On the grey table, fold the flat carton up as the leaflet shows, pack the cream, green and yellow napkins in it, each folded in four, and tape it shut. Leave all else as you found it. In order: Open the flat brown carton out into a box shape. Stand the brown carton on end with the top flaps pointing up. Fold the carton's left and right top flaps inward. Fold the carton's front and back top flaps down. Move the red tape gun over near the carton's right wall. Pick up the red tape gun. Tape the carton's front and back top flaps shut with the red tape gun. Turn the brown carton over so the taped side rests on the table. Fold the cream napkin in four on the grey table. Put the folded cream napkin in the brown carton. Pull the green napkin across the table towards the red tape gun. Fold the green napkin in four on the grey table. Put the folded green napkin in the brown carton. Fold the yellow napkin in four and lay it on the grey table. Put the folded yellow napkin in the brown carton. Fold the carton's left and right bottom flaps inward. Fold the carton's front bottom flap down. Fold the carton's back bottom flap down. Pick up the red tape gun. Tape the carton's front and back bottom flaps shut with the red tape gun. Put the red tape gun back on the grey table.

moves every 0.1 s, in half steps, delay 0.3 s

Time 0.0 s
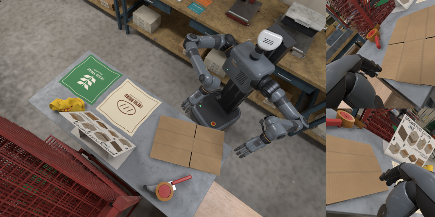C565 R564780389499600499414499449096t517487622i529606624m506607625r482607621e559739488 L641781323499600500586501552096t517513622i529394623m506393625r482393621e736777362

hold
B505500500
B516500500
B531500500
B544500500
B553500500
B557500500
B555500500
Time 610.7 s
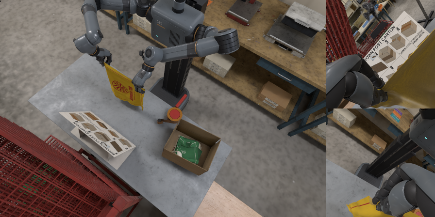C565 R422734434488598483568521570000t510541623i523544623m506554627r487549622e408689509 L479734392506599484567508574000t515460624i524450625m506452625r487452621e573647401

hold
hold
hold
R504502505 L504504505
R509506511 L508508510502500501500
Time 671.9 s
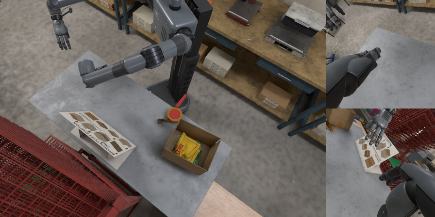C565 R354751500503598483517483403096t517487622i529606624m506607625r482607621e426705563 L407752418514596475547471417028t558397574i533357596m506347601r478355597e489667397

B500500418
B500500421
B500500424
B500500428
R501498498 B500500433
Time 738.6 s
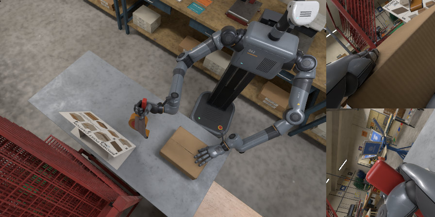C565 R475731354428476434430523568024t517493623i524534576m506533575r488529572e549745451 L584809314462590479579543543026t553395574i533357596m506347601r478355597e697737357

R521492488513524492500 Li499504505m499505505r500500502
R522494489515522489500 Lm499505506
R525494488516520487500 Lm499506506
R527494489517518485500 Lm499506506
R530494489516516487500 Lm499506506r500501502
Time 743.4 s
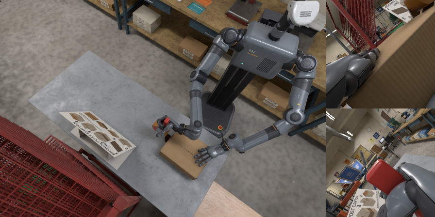C565 R502749342407502464464505593024t517493623i524534575m506533575r488529572e568745422 L584809314462590479579544543027t553395574i533357597m506347602r478356598e697737357

R505500493 Li499504504m499505505r500500499
R508500491 Li499504504m499505505r500500499
R506502492499500497500 Li499504504m499505505r500500498
R501502496499500494500 Li499504504m499505505r500500498
R499502497499500494500 Lm499505505r500500497
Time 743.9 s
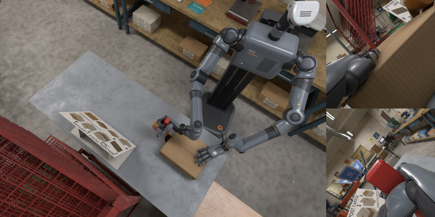C565 R503750341407502464464505593024t517493623i524534575m506533575r488529572e569745421 L584809314462590479579544543026t553396574i533358597m506347602r478356598e697737357

R499502497497498493500 Lt500500499i499504505m499505505r500499496
R502502497497498493500 Lm499505505r500498495
R501500498497500493500 Li499504505m499506506r500500497
R499500497498500492500 Lt500500501m499506507r500501502
R501502496498498492500 Lt500500501m499506507r500502504
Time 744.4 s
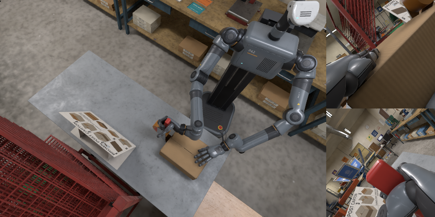C565 R503750341407504463463508593024t517493623i524534575m506533575r488529572e569746421 L585809314462590479579543543027t553395574i533357596m506347601r478355595e697737357

R502502497496500492500 Li499505506m499507507
R501502498496500492500 Lm499506507r500502503
R501500496498500492500 Li499505505m499506507r500501502
R499502497498500492500 Li499505505m499506507
R502502497496500492500 Li499505505m499506507r500501502
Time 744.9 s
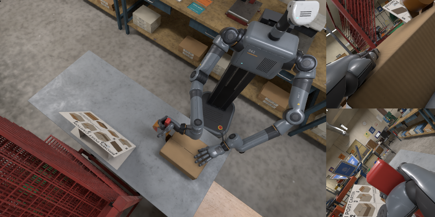C565 R504750341408507462463511592024t517493623i524534575m506533575r488530572e569746422 L585809315462590479579543543027t553395574i533357596m506347601r478356596e697737357

R502502497496498492500 Li499505505m499506507r500501501
R501500496497498491500r500501496 Li499505505m499506506
R499500497497500491500 Lm499505505
R502502497497500491500 Lm499505505
R502502497497500491500r500500495 Lm499506506r500501502
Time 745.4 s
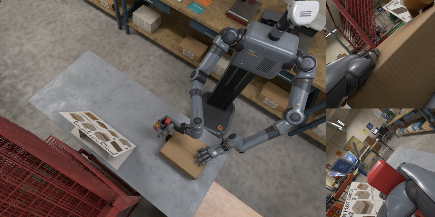C565 R504751341409510461462515591024t517493623i524534575m506533575r488530573e569747423 L584809315462590479579543543027t553395574i533357596m506347602r478356596e697737357

R502500497496500492500 Li499505506m499506506
R501500496496500492500 Li499505506m499506506
R501502496497500491500 Lm499506507r500501501
R502502497497500491500 Lm499506507r500501501
R502500497495500489500 Li499505505m499506507
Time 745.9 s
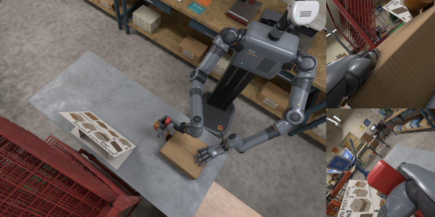C565 R504751341409513460462518591025t517493623i524534575m506533575r488531573e569747423 L584809314462590479579543543027t553395574i533357596m506347601r478355597e697737357

R503500495495500489500 Li499505505m499506506
R503500495495500489500 Li499505505m499506506
R503502495495500489500 Li499505505m499506506
R503502495495500489500 Lm499506506
R503502495494500488500 Lm499506506
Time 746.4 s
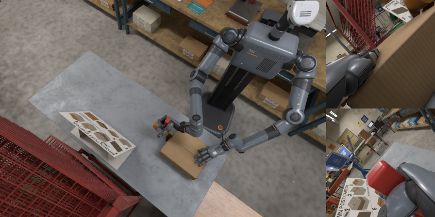C565 R504751341410516459462521590025t516492623i524534575m506534576r488532574e569748424 L584809314462590479579543543026t553395574i533357596m506347601r478355597e697737357

R503500495494500488500 Li499505506m499506506
R499500497501500498500 L499502497500500500500i499505506m499506506
Lm499506507
R502500497 Lt502500500i499503504m499505505
Lt504501500m499504504
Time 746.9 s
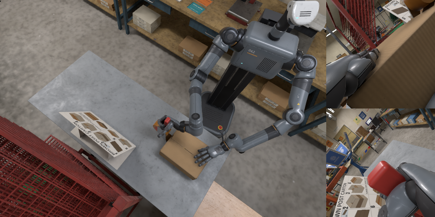C565 R503752341411517458461522590026t516492623i524534575m506534576r488532574e569748425 L584809314461590479578545543025t553395574i533359598m506349603r478356597e698738357

Li499503503m499502502r500500499
Lt502501500i499503503m499502502
Li499502502m499502502
L502512501503502495500i499502502m499501501
L504516501505502493500i499502502m499501501
